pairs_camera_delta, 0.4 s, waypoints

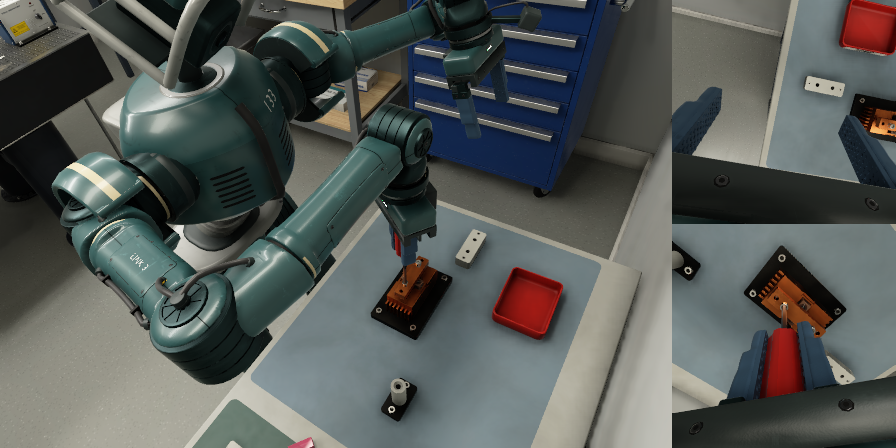R 101 38 689, 13 69 72, -34 -65 68, 24. L 250 -184 755, 38 75 54, -58 65 -50, 102. Base. Camera 704, -13 -67 -73

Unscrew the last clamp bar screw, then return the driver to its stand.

R: position x=-1 y=-4 z=-4 rotation rx=+3.5 ry=+15.8 rz=+16.3 grip=-24 | L: position x=+0 y=+0 z=+1 | base forward=+0 left=+0 turn_left=+0.0
